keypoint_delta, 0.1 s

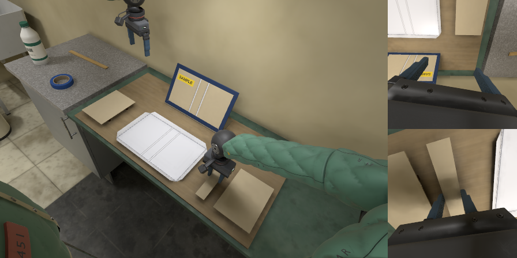R 141 768 457, 0 100 0, -80 0 61, 39. L -199 494 914, 0 100 0, -65 0 76, 110. Camera 812, 5 74 67, 100 -7 0

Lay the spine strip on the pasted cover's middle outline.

R500498500494501504504501497 L500500500
